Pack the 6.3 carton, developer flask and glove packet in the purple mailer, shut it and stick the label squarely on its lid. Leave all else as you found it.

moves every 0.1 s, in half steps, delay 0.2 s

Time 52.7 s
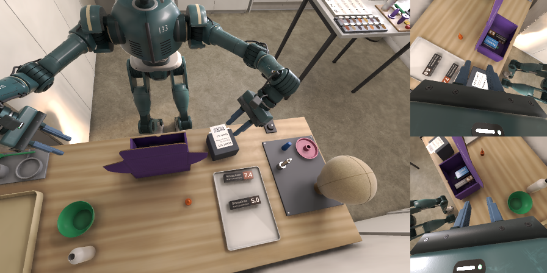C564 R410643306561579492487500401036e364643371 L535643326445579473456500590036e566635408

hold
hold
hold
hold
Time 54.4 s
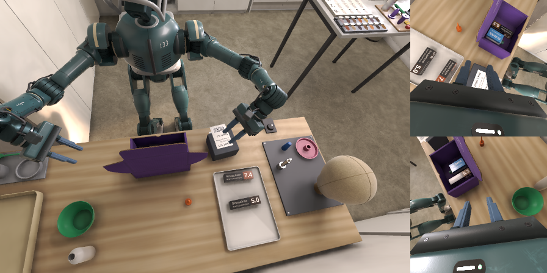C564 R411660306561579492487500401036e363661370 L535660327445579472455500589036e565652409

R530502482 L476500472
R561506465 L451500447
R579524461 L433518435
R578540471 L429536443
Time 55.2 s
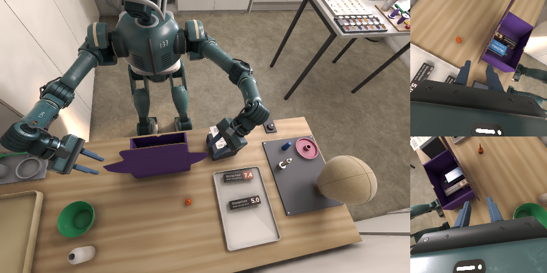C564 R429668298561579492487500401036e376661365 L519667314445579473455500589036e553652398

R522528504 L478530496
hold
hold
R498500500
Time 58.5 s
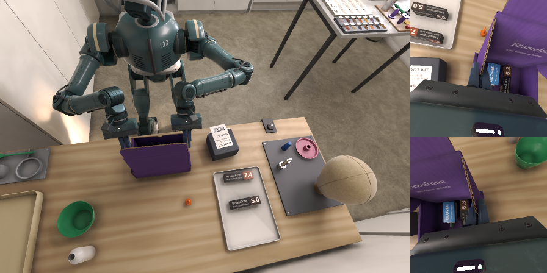C564 R445677314513577438402500480003e376673366 L498676323509576436401500486002e554651399

R496518518464506495500 L498520520468494494500
R496522518462502493500 L500522518466498493500
R494524518462500493500 L500526518466498493500
R494524516464500493500 L500526516468498492500
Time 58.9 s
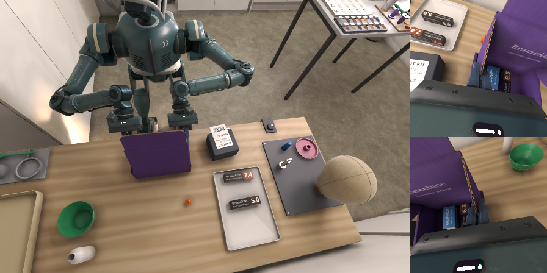C564 R445681318513559420401500484003e370678369 L496679327515558420402499482002e557655401

R498520514470502494500e468508514 L500522512474498494500
R498516508480502496500e472474504 L502516508482498496500
R498508504490500498500 L502510504
hold
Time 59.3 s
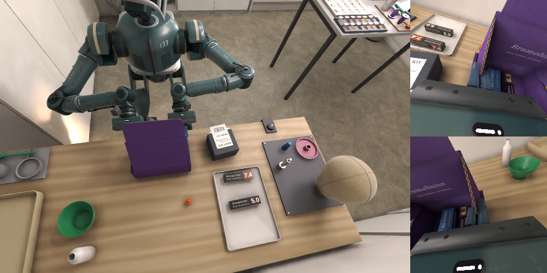C564 R445684321514541410401500484003e365682372 L496683329516540410402498482002e559659402

hold
R498502502500500498516
hold
hold
hold
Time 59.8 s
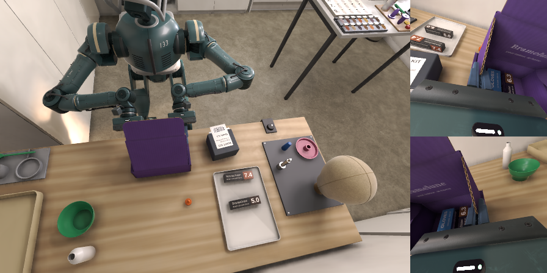C564 R444685321515539409401500484008e362679372 L496684329516539409402498482002e559660402

R500500504
R496488530
R493474558500498502540
R497458570502486510540
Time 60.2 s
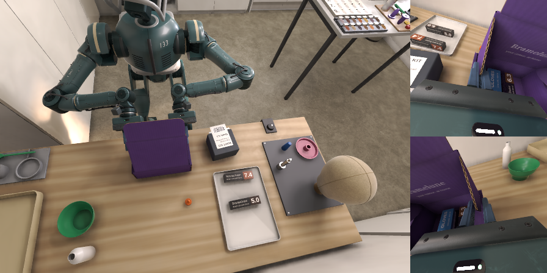C564 R444685322515539409401501484019e362679372 L496684329517540410402498481002e559660402

R505444568506474522540
R521420560508464530540
R535400549508456532540e512412486
R547390537509452534534e526408488
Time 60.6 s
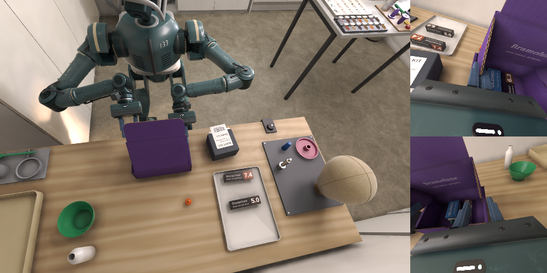C564 R445674336523544413405491471047e362670371 L496684329517540410402498481002e559660402

R552388525509452534500
R562398509510450532500
R570414493508448532500
R580432473506448532500
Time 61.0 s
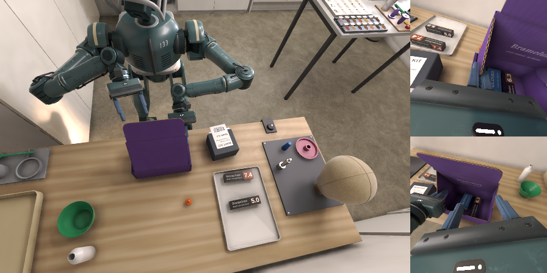C564 R455651343539556427425473440083e369652368 L496684329517540410402499481002e559660402

R587448459504448530500
R593466447504450530500
R593478441502450528500
R585492443500452526500
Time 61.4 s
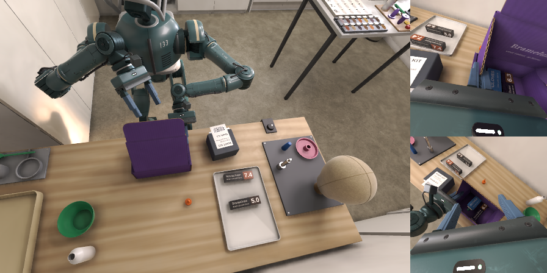C564 R472637337549570448461464415085e387641366 L496684329517540410402499481002e559660402

R573502449500456524500
R559516459500460522500
R538534473498466518500
R516542490500476514500
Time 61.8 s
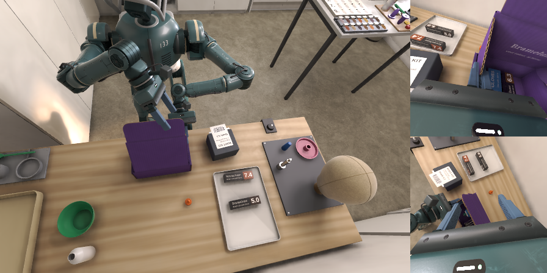C564 R490636326550580467500462407085e408635369 L496684329517540410402499481002e559660402

R502534504
R498534512502498504500
R496542516504502502500
R496552518508502504500
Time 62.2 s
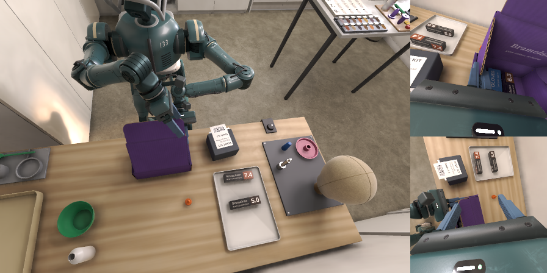C564 R493641327548584476517464408085e411636369 L496684329517540410402499481002e559660402

R496560514508502504500
R498568508508502502500
R498574500508504502500 L498496502
R500574490510504502500
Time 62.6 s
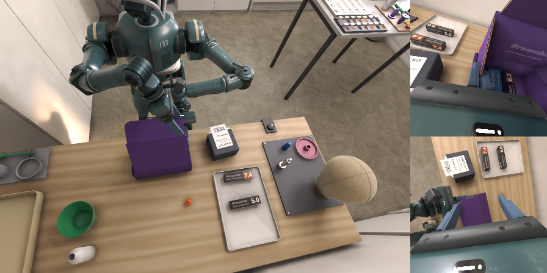C564 R492649332547587483518471406086e408642367 L496684329517540410402499481002e559660402

R502568480510502504500
R502562476512502504500
R502554474512502504500
R502546470512502504500
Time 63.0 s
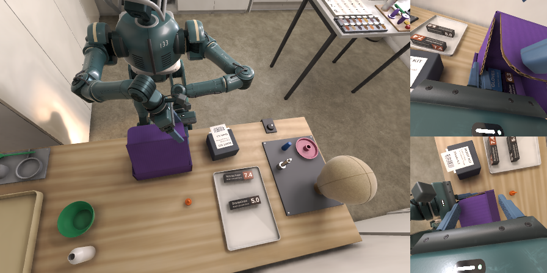C564 R493662331545589491518481403086e409649365 L497684329517540410402499481002e559660402

R502536470510502502500
R502526478508502502486
R498516490
R496508502500502502475
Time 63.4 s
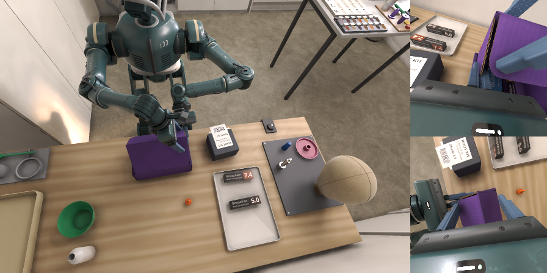C564 R494670326544590499518490402086e413650366 L497684329517540410402499481002e559660402

R496504508
R496504508500502500482
R496506508
R496506508 L500500500498500500500
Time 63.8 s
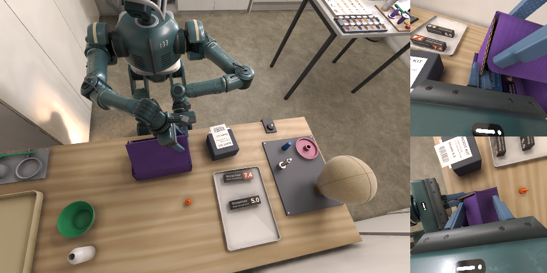C564 R493672327543590501518493402057e413651366 L496684329517540410402499481002e559660402

L502498498
hold
hold
L500500500500500500500
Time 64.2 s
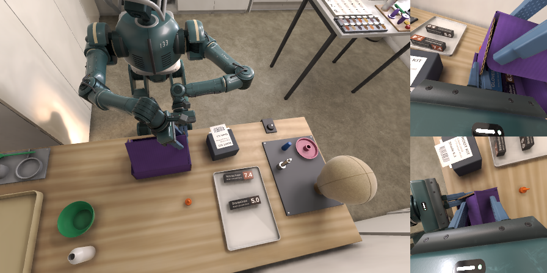C564 R493672327543590500517492402051e411652366 L496684330517539410402499481002e559660402

hold
hold
hold
L500500500
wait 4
L500500500500500500516
hold
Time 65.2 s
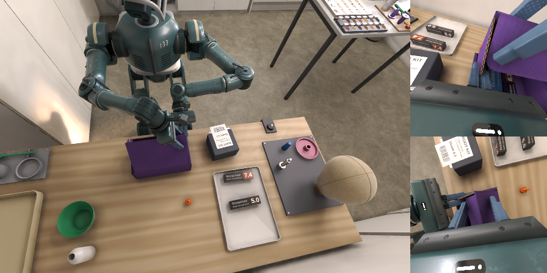C564 R493672328543590500517492402050e411652365 L496684330517539410402500481002e559660402

hold
L500500498
hold
hold
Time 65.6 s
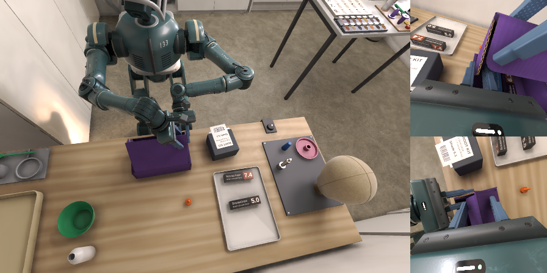C564 R493672328543590501518492402050e411652365 L496684330517539410402500481018e559660402

L498494514
L493480540
R500504502498500500500 L495472556502504500512
R500508506494500500500 L503474558508512498500
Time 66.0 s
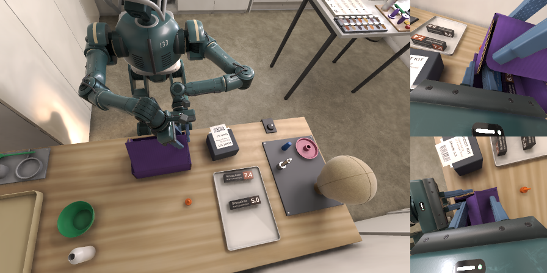C564 R493672328543590501518492402050e411652365 L496683332517539410402500482018e559660402

R500514512486502498500 L519480548514522494500
R498522518476502496500 L539484533516528490500
R496528522470500494500 L552488523514532488500
R496532522466498495500 L560492519510536488500e568492611
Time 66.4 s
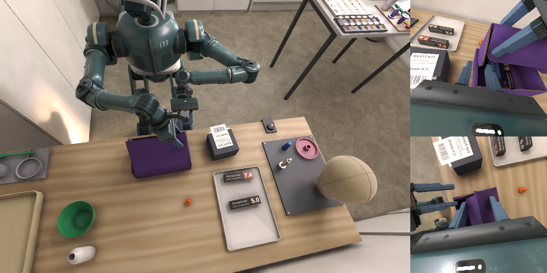C564 R493673330544590493517484403050e408654365 L498678343508545411400504493030e565657408

R496536522464500495500 L564494521508536488500
R498538522464500495500 L566494521504536486500
R498538518466500495500 L562496519500536484500
R498538516468498494500 L558498519498536484500
